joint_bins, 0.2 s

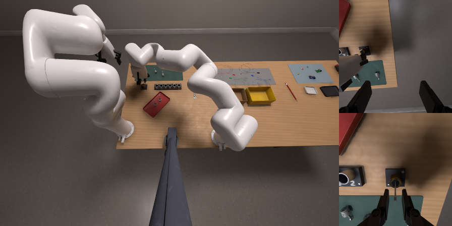R joints 52 60 10 53 -10 68 -125, 441 257 68, 0 0 -100, -10 100 0, 26. L joints -73 -26 53 131 22 67 148, 443 419 230, 0 0 -100, 0 100 0, 89. Camera -103 5 783, 37 3 -93, 8 -100 0

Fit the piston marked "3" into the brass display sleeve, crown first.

128 126 128 126 128 132 128 189 128 128 128 128 128 128 128 255
